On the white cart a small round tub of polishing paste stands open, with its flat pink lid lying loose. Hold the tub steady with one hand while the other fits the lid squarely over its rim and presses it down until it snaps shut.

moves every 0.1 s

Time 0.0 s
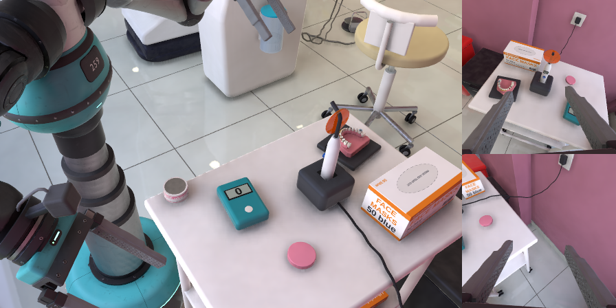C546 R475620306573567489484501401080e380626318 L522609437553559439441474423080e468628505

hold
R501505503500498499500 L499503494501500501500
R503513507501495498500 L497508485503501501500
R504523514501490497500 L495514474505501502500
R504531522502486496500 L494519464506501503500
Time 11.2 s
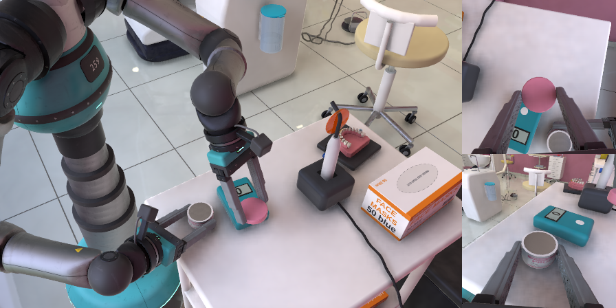C546 R483677377556537574580500440051e385653353 L508657365529593476436500423053e491621444

L454506519e506494514
L455509519501499501500e506492511
L458515517501498501500e504495508
L465519515e499505505
L477517509
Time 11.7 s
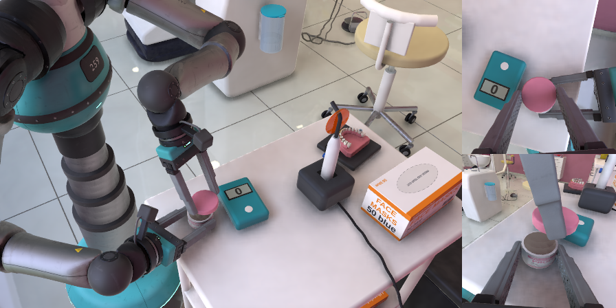C546 R483677377556537574580500440051e385653353 L484663375528593477438500422053e493620449

L489513504
L496507501
hold
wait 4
L500500501
hold
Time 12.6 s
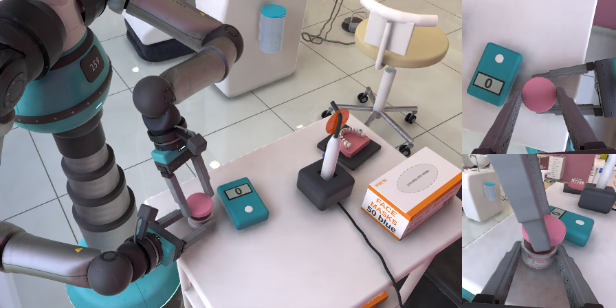C546 R483677377556537574580500440051e385653353 L482666376528593478438500422053e492622450

hold
hold
L500503501
L500506502
L500508502
L500508501
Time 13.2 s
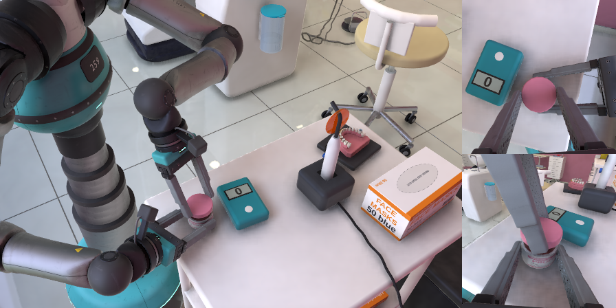C546 R483677377556537574580500440051e385653353 L482668376528593478438500422053e492623451

L501507500
L500506500
L500506500
L500505500
L500506500
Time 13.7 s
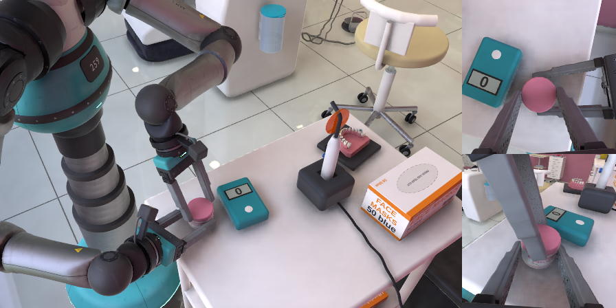C546 R483677377556537574580500440051e385653353 L482671376528593477438500422053e491624451

L500508500
L500509500
L500510500
hold
hold
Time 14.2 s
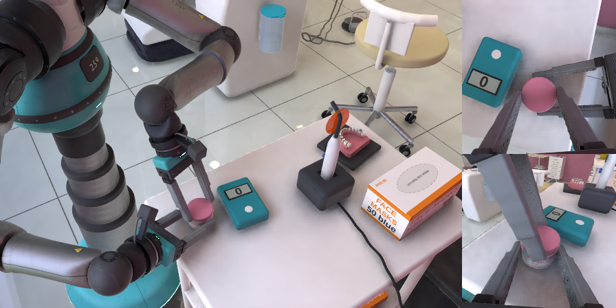C546 R483677377556537574580500440051e385653353 L482671376529593477437500422053e491624452

L500506500
L500502500
L500499500
L500496500
hold
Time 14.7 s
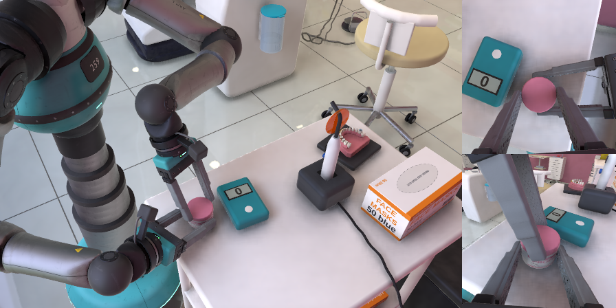C546 R483676377556537575580500440051e385653353 L482671377528593478438500422053e491624451

hold
L500497500
hold
L500498500
L500500500
R500503500499500501515 L500502500499500500515
L500502500
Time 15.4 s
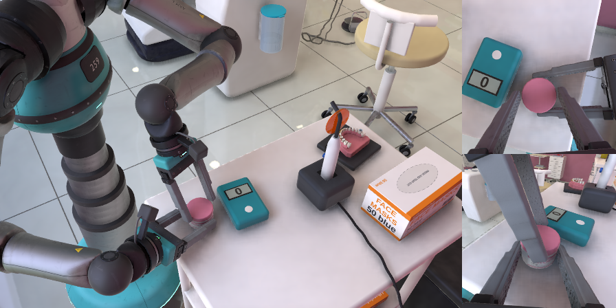C546 R483677377555538574580501440057e385653353 L482671376528593477437500422062e491624452

hold
hold
R500499498 L500500500
R496497494 L500493501
R492493489500500500514 L499484501500500500513
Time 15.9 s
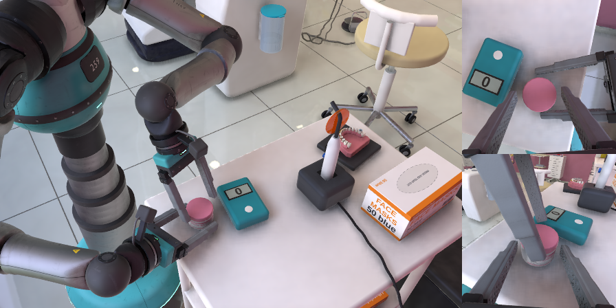C546 R482676375555538574580500440066e384653352 L482669377528593477437499422068e492624452

R487486483 L497474502499500499500e510480496
R484479479 L495466503498500497500e515466494
R483474478e489491490 L494463506498500496500e515460494
R485472481 L492465507498500497500e513460495
R489477486 L493473506498500498500e509465496
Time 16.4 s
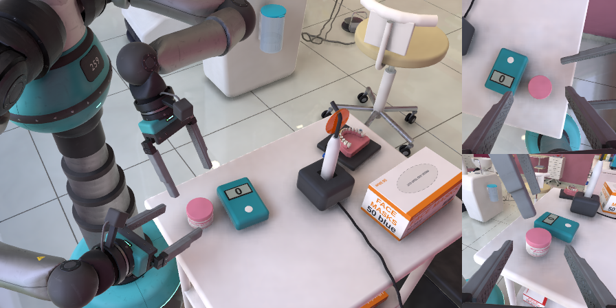C546 R474663364555538574580500440080e378648347 L479650379533590473438499422080e498607449

R493484491 L495482504499500498500e506474497
R497492496 L497491502e503484497
L499497501500500500500e501496500
Le500500501
R500500500
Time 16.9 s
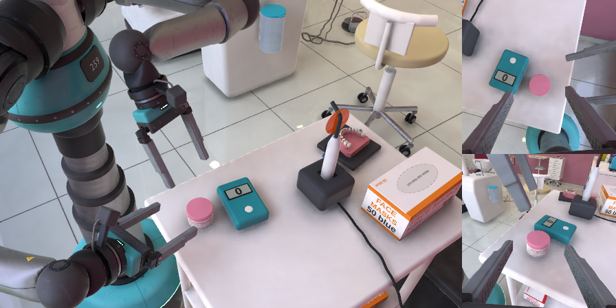C546 R473660363555538574580500440080e377647345 L478647380534590472437500422080e500599448

hold
hold
hold
hold
hold
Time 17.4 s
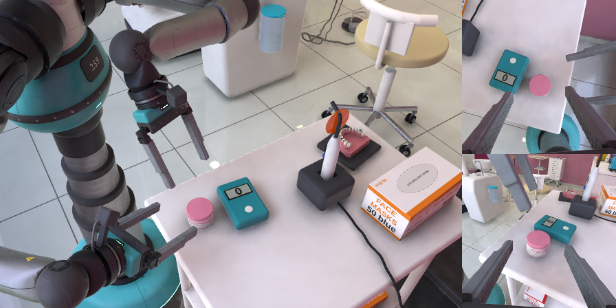C546 R472660363555538574580500440080e377647345 L478647380534590472438500422080e500599449

hold
hold
hold
hold
hold
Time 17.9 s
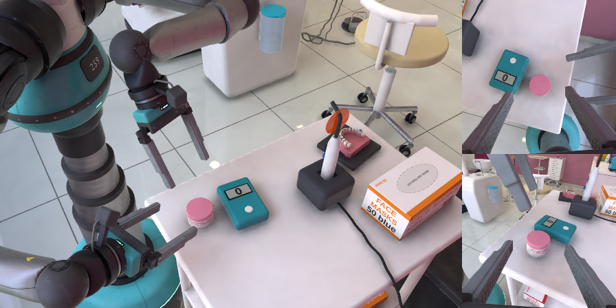C546 R472660363555538574580500440080e377647345 L478647380534590472438500422080e500599449

done
